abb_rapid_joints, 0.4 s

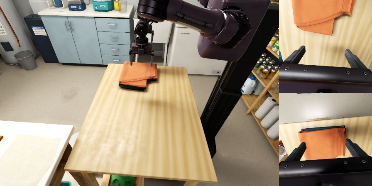R joints 113 43 -120 100 -73 13 44, 497 -229 1029, 0 -1 -100, -98 -18 0, 110. L joints 111 24 -114 107 -70 13 92, 440 74 1027, 1 1 -100, -98 -18 -1, 110. Torso joints 809. Base. Camera 258 837 1505, 18 -71 -68, -97 -25 1
T_ROB_R: MoveAbsJ [112.5,42.9,-120.3,99.9,-73.1,13.1,44.3], vmax, fine, tool0;
T_ROB_R: g_MoveTo 109.7;
T_ROB_L: MoveAbsJ [110.9,23.9,-114.3,107.5,-69.8,13.0,92.3], vmax, fine, tool0;
T_ROB_L: g_MoveTo 110.0;
Set_torso [808.9];
Set_base [0.0,0.0,0.0];

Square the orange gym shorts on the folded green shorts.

Stop;
